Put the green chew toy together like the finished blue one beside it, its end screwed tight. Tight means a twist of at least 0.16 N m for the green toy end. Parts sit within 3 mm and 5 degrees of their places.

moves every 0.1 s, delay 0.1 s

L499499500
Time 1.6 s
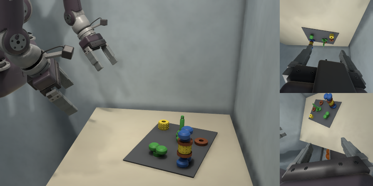C520 R453581465543577547524541412094e423468440 L469586568557577470546500589094e422475574

B505498497
R499499500 B517493489
L502500499 B531486480
B540481473
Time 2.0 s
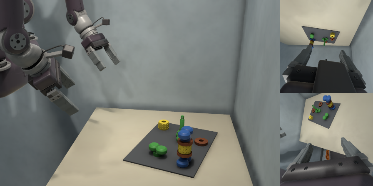C520 R455581463545577546522540411094e425468439 L473586565557576469548500588094e426475573

B542481472
B536484476
B523490485
hold
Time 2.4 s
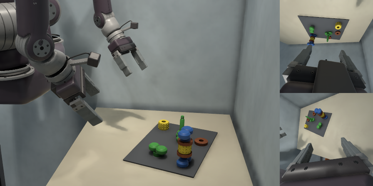C520 R473582450547577543515541410094e438468430 L498587550553577465555501584094e449475563

hold
hold
hold
hold
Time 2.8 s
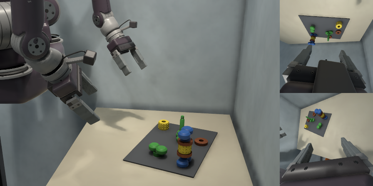C520 R470581451548577542515541410094e438468429 L496586551554577464555500584094e451475562

hold
hold
hold
hold
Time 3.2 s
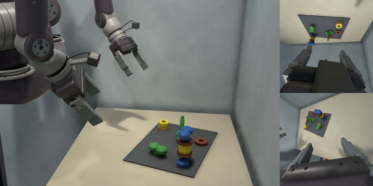C520 R472581450548577543515541410094e439468429 L498586550553577465555501584094e451475562

hold
R500501500 L500501500
R500506500e500506500 L500505500e500506500
R500512500e500513500 L500512500e500513500
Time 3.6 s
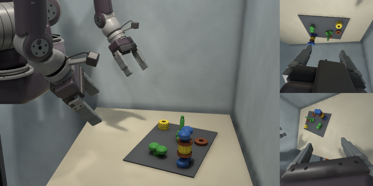C520 R471582450548577543515541410094e439468429 L497587551553577465555500584094e451475562

R500519499e501519499 L499519499e501519500
R499524500e503525498 L499525499e502524501
R499525500e502526498 L500526500e502526501
R500523500e500524500 L500523500e500523500
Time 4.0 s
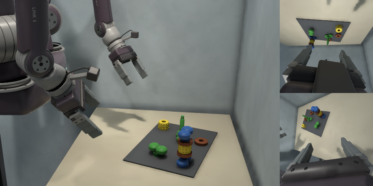C520 R471590450548577543515541410094e440476428 L497595550553577465555501584094e452483562

R500522500e499522501 L500521500e499522500
R499521500e499522501 L499520500e499521500
R499521500e500521500 L499521500e500521500
R499520500e500520500 L500520500e500520500
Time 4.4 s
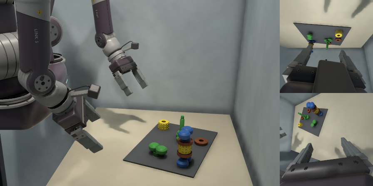C520 R471601450548577543515541410094e440486428 L497606550553577465555500584094e452493562

R500519500e499519501 L500518500e499519499
R500515500e496516503 L499514500e497516498
R499508500e496509503 L499508500e497509498
hold
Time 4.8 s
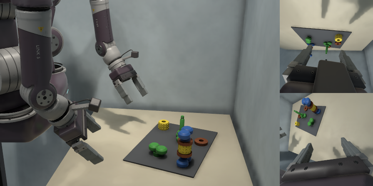C520 R471609450548577543515541410094e439495428 L497613550553577465555501584094e452502562

hold
hold
hold
L504501497502505499500
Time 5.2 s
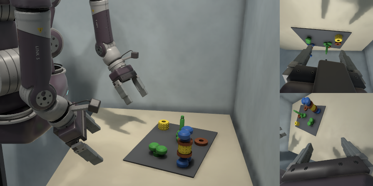C520 R471609450548577543515541410094e439495429 L497614551553577465555500584094e451502562

L509502494504511498500
L517501490507519496500
L525499486511528494496
L533495481516537491500
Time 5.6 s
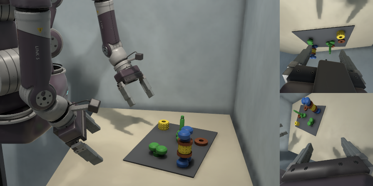C520 R471609451548577543515541410094e439495429 L503614547548578460572491569094e455503561

L539491478520542487491
L542487478522543485500
L542485479522543484490
L542485479523542484500
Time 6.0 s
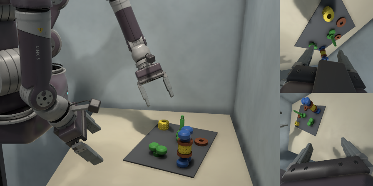C520 R471609450548577542515541410094e439495429 L518611539538582457593466517081e463504554

L543488480524540484491
L545493480524539484500
L544501481524538485497
L539515483524537487500
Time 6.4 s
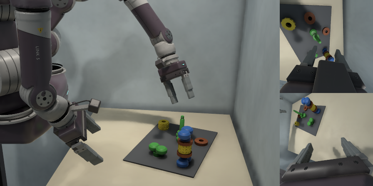C520 R471609450548577542515541410094e439495429 L540607529533588467566453441059e471506546

L532529487524536489500
R499499500 L523540492524535492500
L514545496524533494500
L506542499521530496500
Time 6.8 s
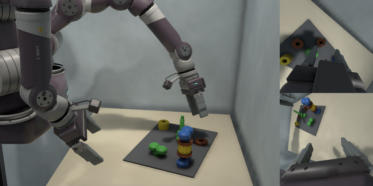C520 R471609450548577543515541410094e439495429 L553621524531593482516477404059e483518538

L501535501517525497500
L499525502512517498500
L498515502507510499500
L498506501503504500500
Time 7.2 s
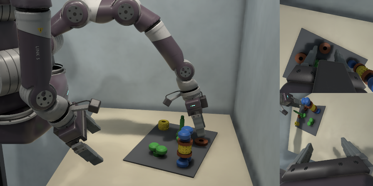C520 R471609450548577543515541410094e439495429 L554635524530595493483499402059e488529533

L499502501501501500500
L499500501
hold
hold
hold
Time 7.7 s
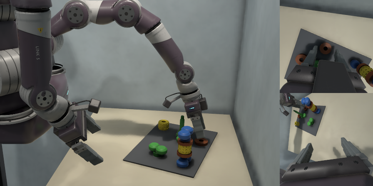C520 R471609450548577543515541410094e439495429 L554636524530595494480500402059e489531533

hold
L498498501
hold
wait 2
L501504500
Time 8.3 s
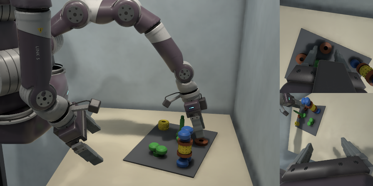C520 R471609450548577543515541410094e439495429 L554636525530595494480500402059e488530533

L502509500
L503513500
L504516500
L504514500
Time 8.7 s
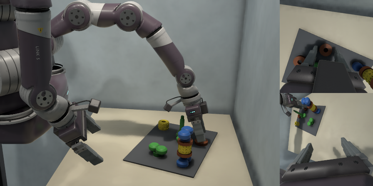C520 R471609450548577543515541410094e439495429 L555640525530595494480500402059e490534533

L503510499
L500505500
L499501500
hold
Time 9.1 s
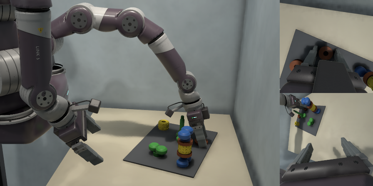C520 R471609450548577543515541410094e439495429 L556644524530595494480500402059e491539533

hold
L499499500500500500483
hold
hold
hold
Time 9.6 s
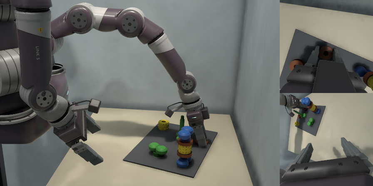C520 R471609450548577543515541410094e439495429 L556644524530595494480500402046e491539533

hold
L500499501500500499496
hold
hold
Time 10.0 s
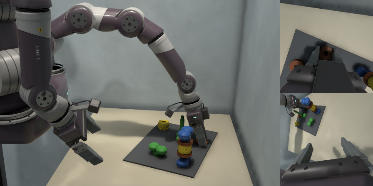C520 R471609450548577543515541410094e439495429 L556644524531595494480500402045e491539533

hold
L500494500
L502486499
L503474498
L503464499
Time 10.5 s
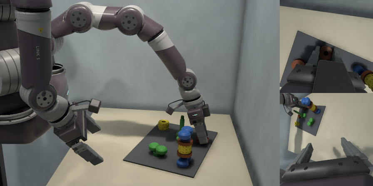C520 R471609450548577543515541410094e439495429 L557640524531595494480500402044e491537533

L498457501
L492454503
L481457506499500501500
L471465510
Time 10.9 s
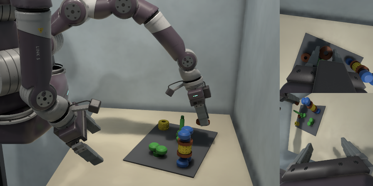C520 R471609450548577543515541410094e439495429 L555622525531595494480500402044e486524533

L466482512
L465496512
L473504509
L484506506
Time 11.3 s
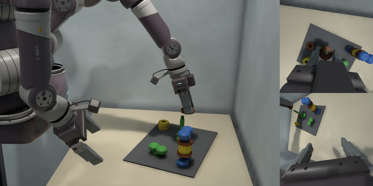C520 R471609450548577543515541410094e439495429 L542616529531595493480499402044e477511536

L492505503
hold
hold
hold
L499500501501500500500
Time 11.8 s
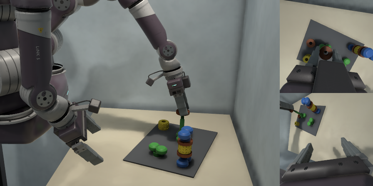C520 R471609450548577543515541410094e439495429 L539618530530595493480499402044e476510537

L499501500502500499500
L499502500502500499500
L499503500
L499505500
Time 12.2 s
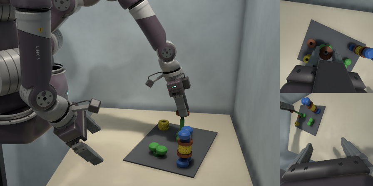C520 R471609450548577543515541410094e439495429 L539619530531595496480502402044e476511536

L499506500
L499507500
L499508500
L499512501
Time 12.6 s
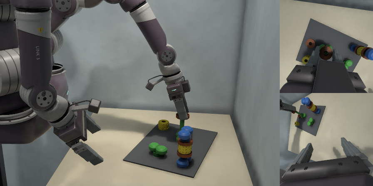C520 R471609450548577543515541410094e439495429 L539622530531595496480502402044e478513536

L499516501
L498518500
L499517500
L499517500
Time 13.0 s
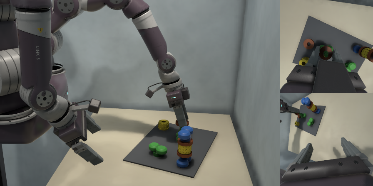C520 R471609450548577543515541410094e439495429 L539629530531595496480502402044e480517536

L499516501
L499511501
L499505500
hold
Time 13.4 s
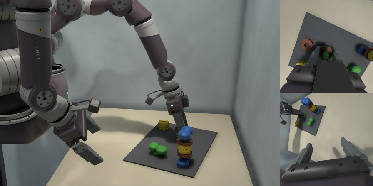C520 R471609450548577543515541410094e439495429 L539636530531595496480502402044e483522536

L499499500501500500522
hold
L500499500500500500500
hold
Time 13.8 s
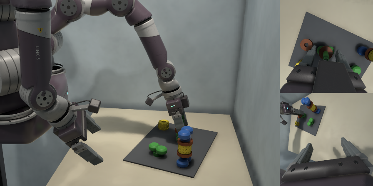C520 R471609450548577543515541410094e439495429 L539636530531595496480503402066e483522535

hold
hold
L494494502500499496500
L489488503500497492497
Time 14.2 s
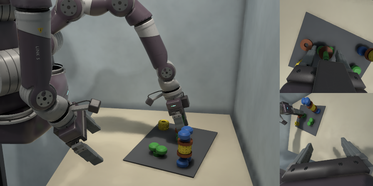C520 R471609450548577543515541410094e439495429 L539636530531595496480503402066e483523535

L487486506502496490500
L485488510505496491500
L485490513507496492500
L485490514507495492500
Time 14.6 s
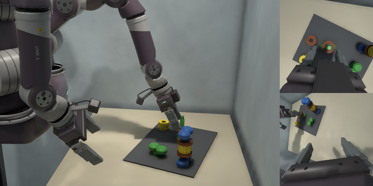C520 R471609450548577543515541410094e439495429 L534631533543590501486508401063e480516535

L482490518505493490497
L475493529500490483500
L471499538495490477500
L473509538491496476500
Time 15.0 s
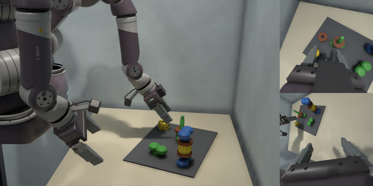C520 R471609450548577543515541410094e439495429 L524627544561578512501514401060e476513536

L479517532490501479500
L488519519492501484500
L495515508495501490500
L498507502498501495500
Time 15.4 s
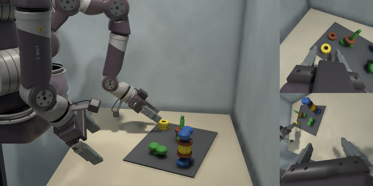C520 R471609451548577543515541410094e439495429 L517633555579562505504502400060e477528553

hold
Le514502502
Le515502502
Le510501501
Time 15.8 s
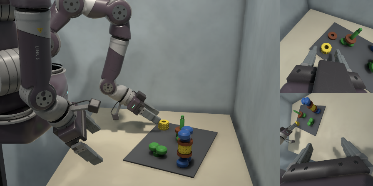C520 R471609450548577543515541410094e439495429 L517634555581558503504500400060e479533556

L499500500
L500501500
L504503500
L510507500
